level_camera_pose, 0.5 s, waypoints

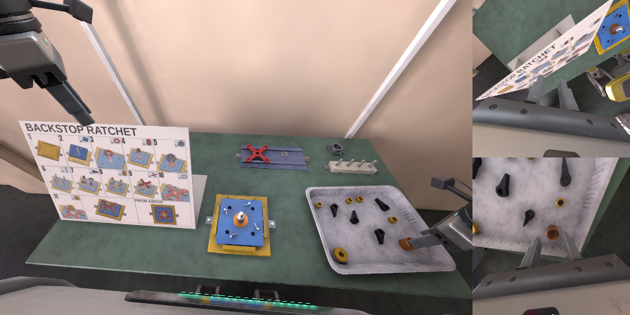R 468 433 98, 0 100 0, 92 0 40, 41. L -282 169 248, 0 100 0, 63 0 -78, 30. Base. Head 4 50. Camera 501, 0 77 64, 100 0 0
R617608275500600500592500540041 L429542312500600500563500422030 B500500500 E500500

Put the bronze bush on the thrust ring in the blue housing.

R618611274500600500593500536041 E499500
